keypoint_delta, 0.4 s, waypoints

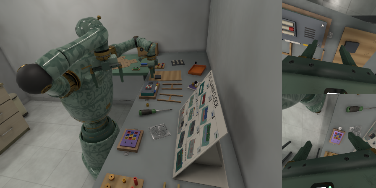R -190 322 676, -1 100 1, 96 1 27, 110. L 29 514 1132, 0 100 1, 19 -1 98, 67. Base. Camera 1404, -6 51 86, 99 12 0

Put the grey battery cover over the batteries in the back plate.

R500500500500500500500500500 L536514581497500507502501497 B500500500
